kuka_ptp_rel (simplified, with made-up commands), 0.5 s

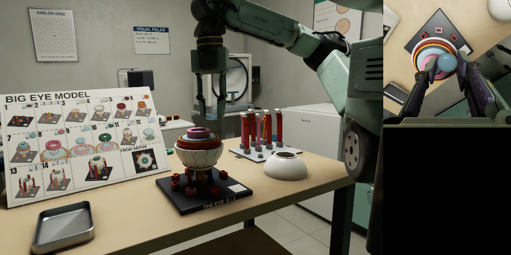R joints 31 118 -58 112 -51 105 127, 507 210 205, 0 0 -100, -54 -84 0, 33. Torso joints 582. Base. Camera -59 412 282, 95 -25 -20, -26 -96 -4

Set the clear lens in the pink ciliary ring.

PTP_REL {A1 -6.68, A2 0.04, A3 -3.42, A4 -0.83, A5 -1.85, A6 -1.69, A7 6.34}
GRIP(29.4)
SET_torso({t1 0.8})
